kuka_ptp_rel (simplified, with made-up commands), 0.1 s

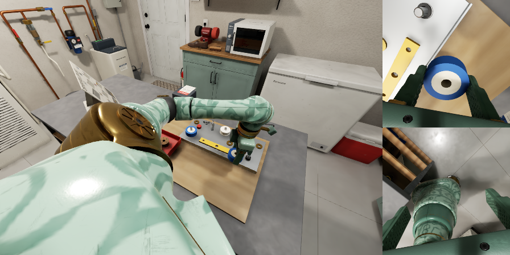R joints 79 46 -80 124 -139 117 -142, 374 -171 163, 0 0 -100, 0 -100 0, 110. L joints 44 56 -45 111 115 -131 55, 398 326 101, -9 5 -99, -58 -82 1, 56. Torso joints 392. Base. Head 64 42. Camera 85 75 575, 32 66 -68, 90 -44 0

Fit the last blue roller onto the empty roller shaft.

L: PTP_REL {A1 2.42, A2 -3.36, A3 -0.56, A4 -4.36, A5 -0.45, A6 -1.88, A7 -4.57}
L: GRIP(46.6)
